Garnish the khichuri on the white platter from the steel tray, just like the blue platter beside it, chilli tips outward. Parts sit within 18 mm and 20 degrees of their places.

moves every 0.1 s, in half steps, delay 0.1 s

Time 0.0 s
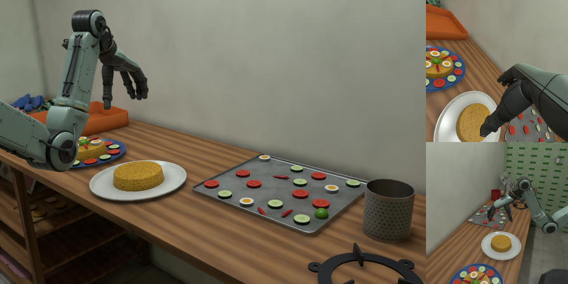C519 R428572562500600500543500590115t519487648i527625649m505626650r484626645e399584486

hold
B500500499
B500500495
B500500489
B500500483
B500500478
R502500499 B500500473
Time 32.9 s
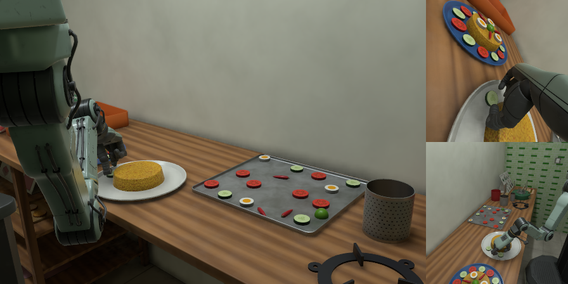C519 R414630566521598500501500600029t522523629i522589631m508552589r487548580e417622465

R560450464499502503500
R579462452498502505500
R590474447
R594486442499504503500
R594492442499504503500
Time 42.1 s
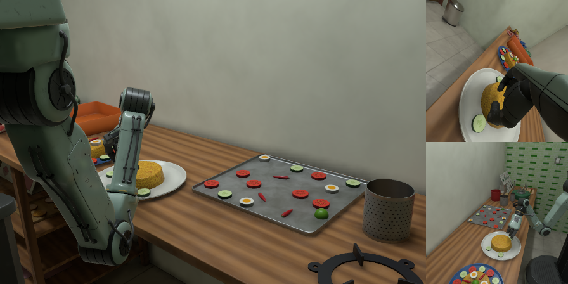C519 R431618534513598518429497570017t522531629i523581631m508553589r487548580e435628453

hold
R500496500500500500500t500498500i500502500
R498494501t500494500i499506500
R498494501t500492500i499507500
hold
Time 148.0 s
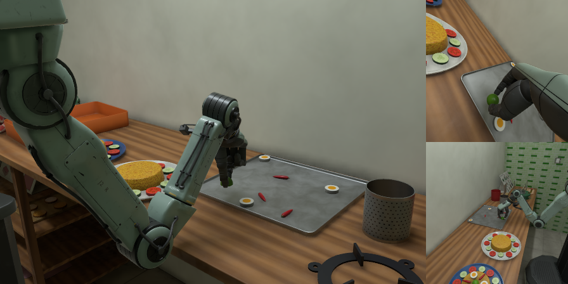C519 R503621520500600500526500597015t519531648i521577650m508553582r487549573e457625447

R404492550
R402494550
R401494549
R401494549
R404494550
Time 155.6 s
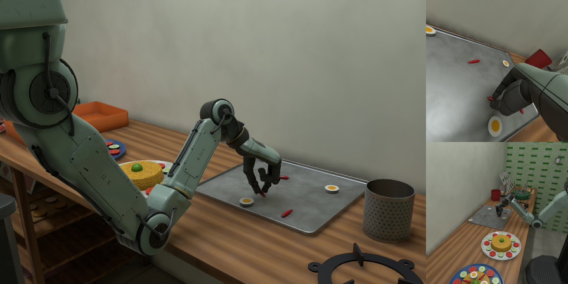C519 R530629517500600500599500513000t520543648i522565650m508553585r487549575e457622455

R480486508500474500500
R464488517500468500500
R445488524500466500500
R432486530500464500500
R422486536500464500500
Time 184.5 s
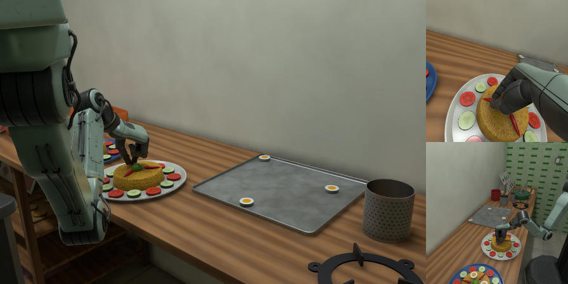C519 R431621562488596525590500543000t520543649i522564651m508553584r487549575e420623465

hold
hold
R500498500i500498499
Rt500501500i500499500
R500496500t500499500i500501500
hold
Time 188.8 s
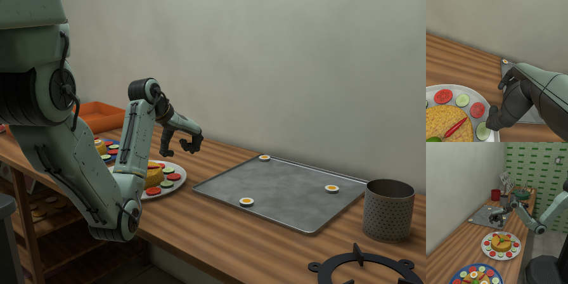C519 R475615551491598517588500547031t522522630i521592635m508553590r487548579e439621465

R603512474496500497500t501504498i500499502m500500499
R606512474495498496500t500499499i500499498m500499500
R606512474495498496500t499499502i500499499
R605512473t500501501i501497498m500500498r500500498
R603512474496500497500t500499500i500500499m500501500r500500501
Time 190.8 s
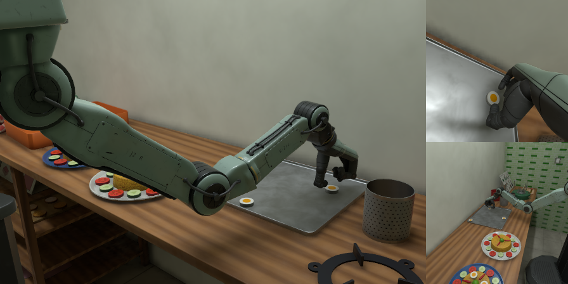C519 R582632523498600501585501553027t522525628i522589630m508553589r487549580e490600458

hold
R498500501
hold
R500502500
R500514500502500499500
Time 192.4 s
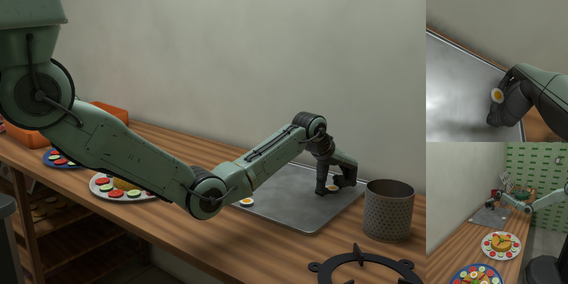C519 R582638523501600501585498553021t522529629i523584630m508553589r487549580e488602457

Rt500499500i500499500m500500499r500500499
Rt500501499i500498499m500500496r500500496
hold
Rt500503499i500496499m500500496r500500496
Rm500500496r500500497
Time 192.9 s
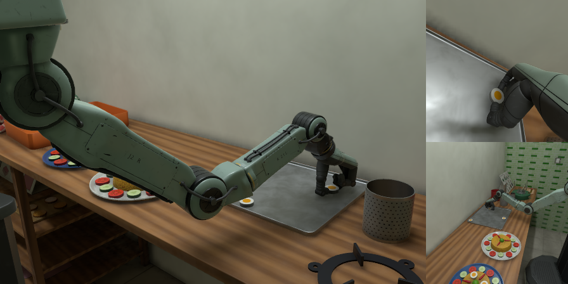C519 R582638523501600501585498553020t522529628i523583630m508553586r487549576e488602457

Rt500502500m500500496r500500497
Rt500503500i500498500m500500496r500500497
Ri500498500m500500497r500501497
Rm500501497
Ri500498500m500500499r500501498
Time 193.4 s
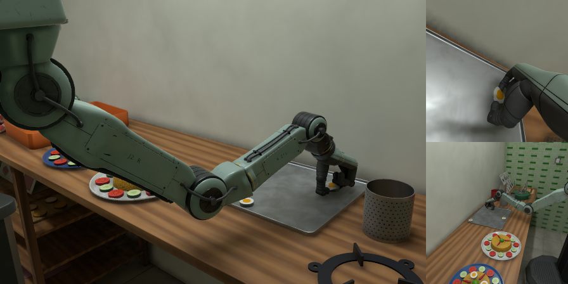C519 R582638523501600501585498553016t522531628i523580630m508553580r487549572e488602457

R498496501m500500501r500501500
R498488501m500499503r500500502
R486482503500496500500m500500504r500499503
R465478507500492500500m500500504r500499504
R443478511498490501500m500500504
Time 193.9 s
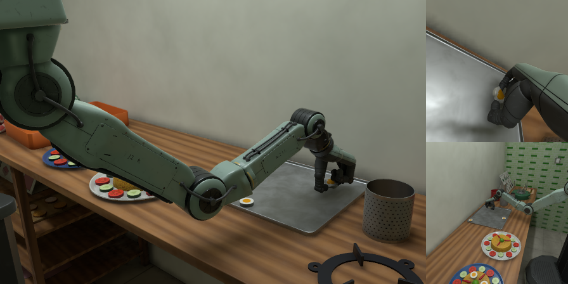C519 R581636523501600501584498554015t522532628i523579630m508553582r487550573e488602457

R424478514498486501500t500500501i500500501r500500503
R410478517501482502500m500500502
R399480518499480503500m500500502r500500502
R396482520498482501500
R394484521499482503500i500499499
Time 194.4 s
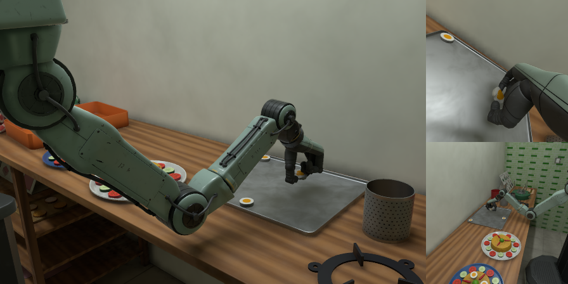C519 R557629528502600501575498567015t522532629i523580631m508553587r487549577e478611456

R394484521499480503500m500500501
R396484520499480503500r500500501
R396486520499482503500
R394486521499482503500
R394486521499480503500
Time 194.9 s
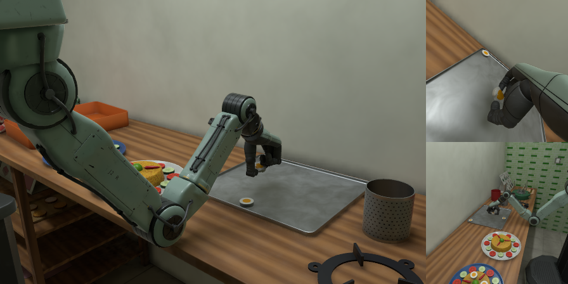C519 R528624534501600501562498578015t522532629i523579630m508552588r487549578e465618456

R394486521499480503500
R394486521498482501500
R394486521498482501500
R394488521499482503500
R394488521499482503500
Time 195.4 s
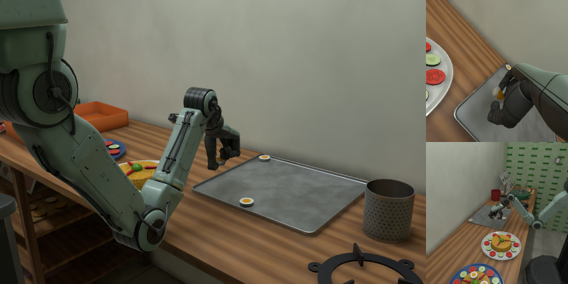C519 R499621539502600501547499588015t522532629i523579630m508552588r487549578e454622457

R394488521499480503500
R394490521499480503500
R394492521501482502500
R394492521501482502500
R394492521499482503500
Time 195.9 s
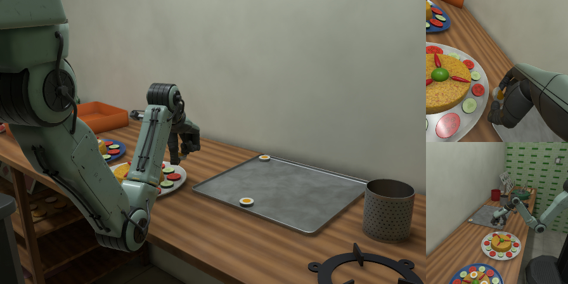C519 R469618545501600501531499595015t522532629i523579630m508552588r487549578e444624460

R395494523498480501500
R398498521500480500500
R400500520501482502500
R407504516499482503500
R418508515499482503500
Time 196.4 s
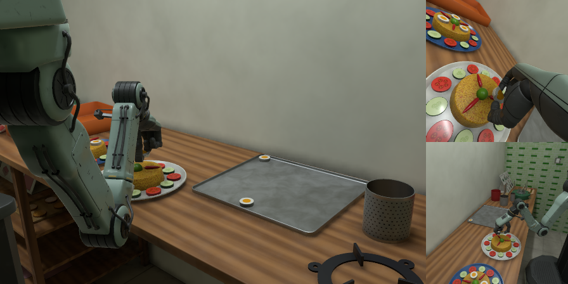C519 R441617551501600500514500599015t522532629i523579630m508552588r487549578e433624463

R431518515501484502500
R446526512501486502500
R465530507501490502500
R486532503
R497528499
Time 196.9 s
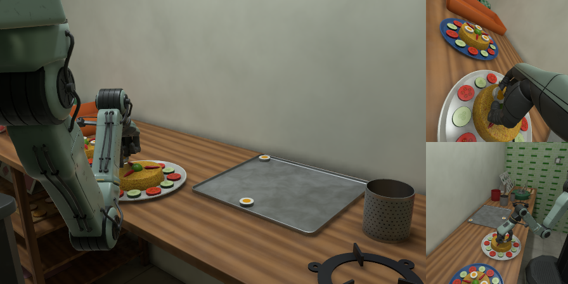C519 R426623554500600500501500600015t522532629i523579630m508552588r487549578e427625462

R500518500
R500510500
hold
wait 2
R502498499
hold
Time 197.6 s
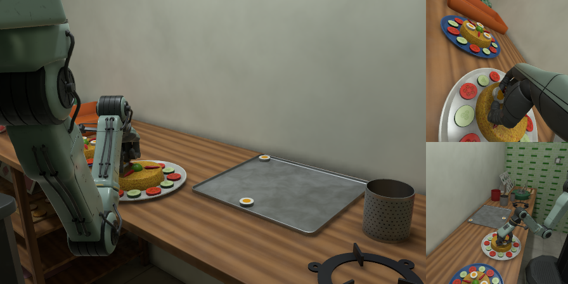C519 R426627554500600500501500600015t522532629i523579630m508552588r487549578e427626458

R500496500t500499500i500501500
hold
R500496500t500498500i500502500
Rt500498500
R500498500t500494500i499505500
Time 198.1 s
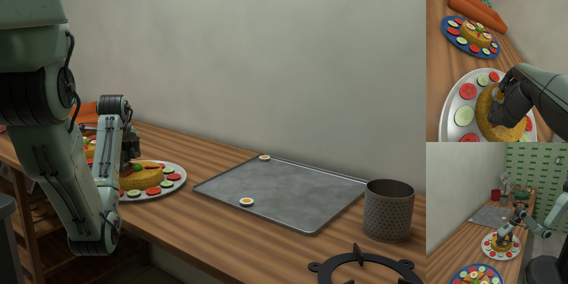C519 R426626554500600500501500600017t522531629i523581630m508552588r487549578e427626459

Rt500491501i499508499m500500501r500500501
Rt500492501i499508500
Rt500498499i500503500m500500501
R500498500t500502499m500500501
R500492500r500499501
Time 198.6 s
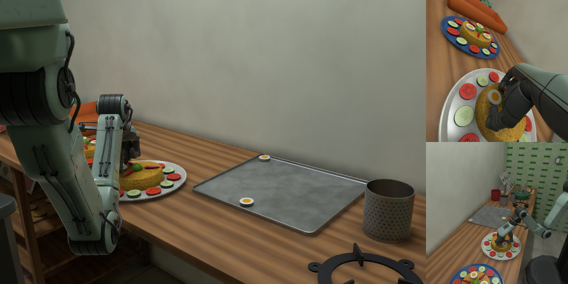C519 R426626554500600500501500600031t522521630i522590630m508552589r487549579e427626459

R502482499
R512470494
R528464485
R556472473500498500500
R577484462
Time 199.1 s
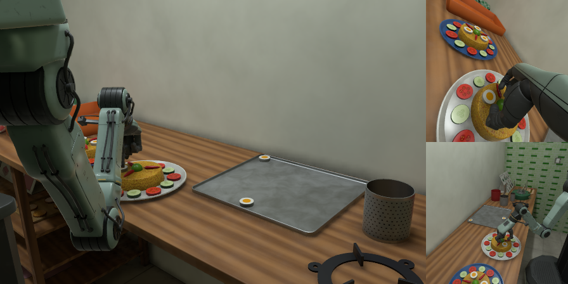C519 R429620552500600501501499600028t522524629i522589630m508552589r487548580e429624462

R592494455498498501500
R598500454498496501500
R598506454
R597510452499498498500
R597512452499498498500
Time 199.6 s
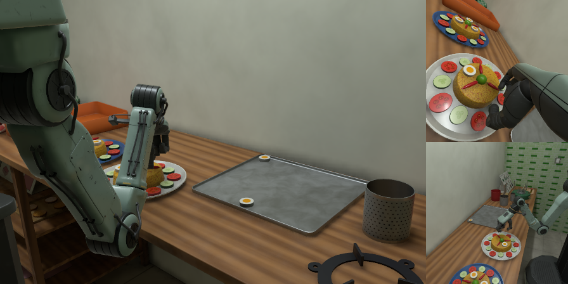C519 R453618540499600501499499600028t522524629i522589630m508552589r487548580e440626456

R598514454
R598516454497498499500
R596516455
R596514455500498500500
R595516453500496500500
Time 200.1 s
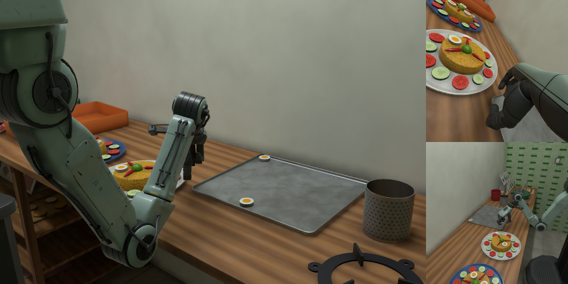C519 R480622527500600500497500600028t522524629i522589630m508552589r487548580e450626449

R597518452
R595520453499498498500
R592520457
R587520460499498498500
R572520465
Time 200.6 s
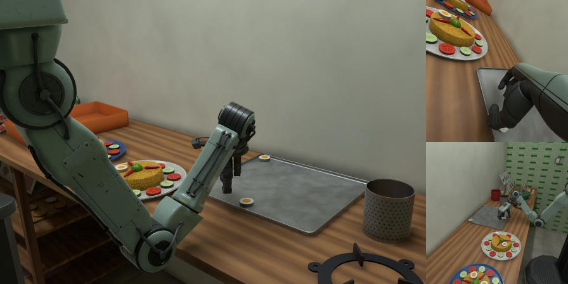C519 R507627514499600500494500600028t522524629i522589630m508552589r487548580e461625443

R555520472499498498500
R532518483
R512516494
R502510499
hold
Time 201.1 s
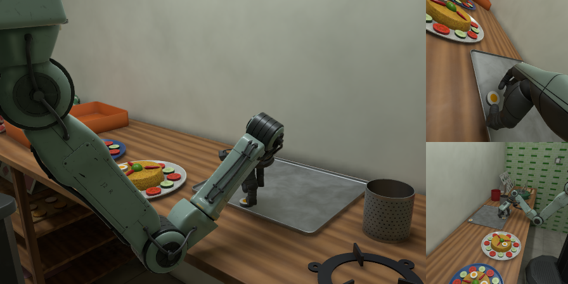C519 R520633508500600500492500600028t522524629i522589630m508552589r487548580e466623441

hold
hold
R498510505503498501500
R498520510
R499518507
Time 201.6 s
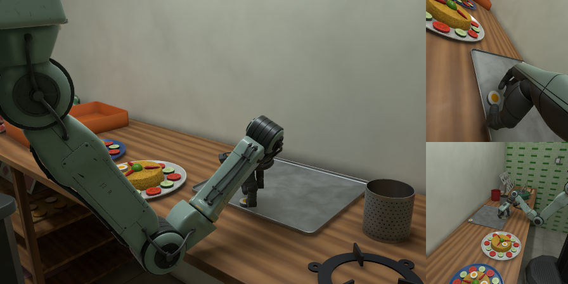C519 R519635509500600501491499600028t522524629i522589630m508552589r487548580e466624440

R500510504
R500506504
R498502505
R497502513
R498502519
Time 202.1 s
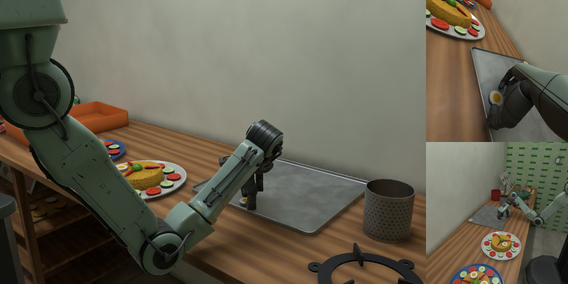C519 R519637511500600501491499600028t522524629i522589630m508552589r487548580e465624440

R499500516
R499500512
R499502503
R500504496
R501504493
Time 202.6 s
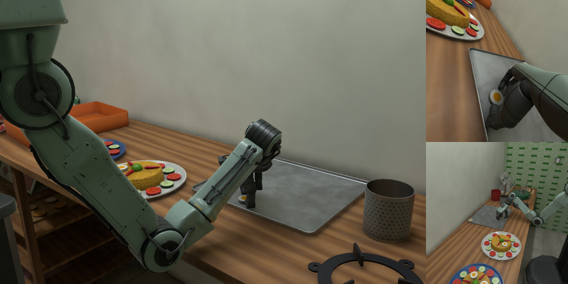C519 R519638513500600501491499600028t522524629i522589630m508552589r487548580e465624442

hold
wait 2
Rt500504500i500497500
R498500501t500506500i500495500
hold
Ri500496501
